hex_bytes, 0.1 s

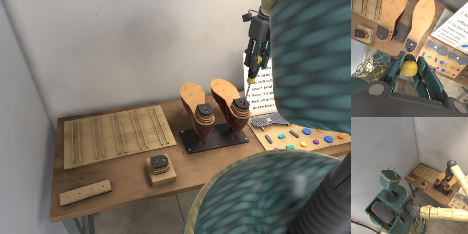R 280 426 748, 0 100 0, 92 0 40, 30. Base. Camera 822, 2 67 74, 100 -3 0

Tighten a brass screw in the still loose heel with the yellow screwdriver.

8038008077FD7FDA3AFFA800800800
